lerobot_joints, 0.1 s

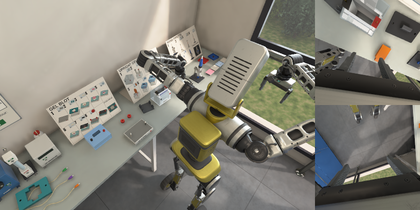R joints 126 24 -96 92 -57 98 -112, 398 -69 435, 0 0 -100, 0 100 0, 110. L joints 45 114 -68 121 95 -65 -58, 243 479 181, 0 0 -100, 92 38 0, 66. Torso joints 477. Base. Camera -511 -281 1163, 39 53 -75, 80 -60 0
{"right_j1.pos": 126.3, "right_j2.pos": 24.2, "right_j3.pos": -96.4, "right_j4.pos": 92.0, "right_j5.pos": -56.6, "right_j6.pos": 97.6, "right_j7.pos": -111.7, "right_grip.pos": 100, "left_j1.pos": 45.5, "left_j2.pos": 114.1, "left_j3.pos": -67.6, "left_j4.pos": 121.0, "left_j5.pos": 95.0, "left_j6.pos": -65.2, "left_j7.pos": -58.3, "left_grip.pos": 60, "t1.pos": 477.4, "forward.pos": 0.0, "left.pos": 0.0, "turn_left.pos": 0.0}

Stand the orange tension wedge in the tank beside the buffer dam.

{"right_j1.pos": 126.3, "right_j2.pos": 24.2, "right_j3.pos": -96.4, "right_j4.pos": 91.9, "right_j5.pos": -56.6, "right_j6.pos": 97.6, "right_j7.pos": -111.8, "right_grip.pos": 100, "left_j1.pos": 43.7, "left_j2.pos": 111.1, "left_j3.pos": -65.2, "left_j4.pos": 121.9, "left_j5.pos": 89.8, "left_j6.pos": -67.8, "left_j7.pos": -53.6, "left_grip.pos": 60, "t1.pos": 477.4, "forward.pos": -0.3, "left.pos": 0.0, "turn_left.pos": 0.0}
